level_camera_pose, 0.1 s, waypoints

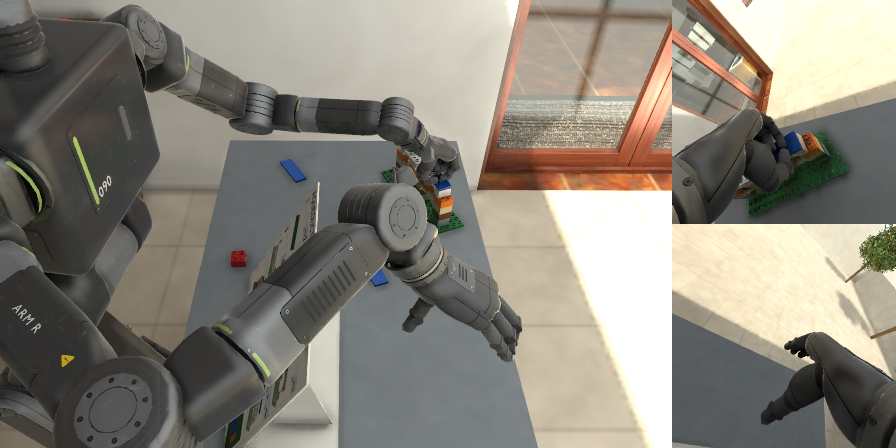R 155 592 433, 0 100 0, 99 0 -15, 96, tips 15 -12 123, 21 106 124, 4 106 125, -13 107 122, -28 104 102. L 236 824 1015, 6 100 2, -92 6 -38, 0, tips 18 -37 105, 19 -54 105, 6 -43 74, -10 -40 66, -21 -39 60. Base. Camera 1688, 0 69 73, 100 0 0
R539648358500600500599500485096t500500500i500500500m500500500r500500500l500500500 L559706504506600502408506462000t500500500i500500500m500500500r500500500l500500500 B500500500

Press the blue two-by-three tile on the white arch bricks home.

L558709503504600501408504462000t500502501i499496503r501500499 B501500500
